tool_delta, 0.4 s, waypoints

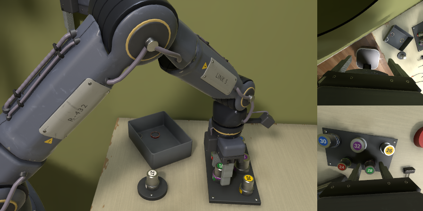R 150 549 560, 0 100 0, 17 0 -99, 52. L -181 300 771, 0 100 0, 78 0 -62, 110. Camera 586, 0 54 84, 100 0 0

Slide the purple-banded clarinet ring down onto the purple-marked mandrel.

R500500500500500500472 L500500500500500500500
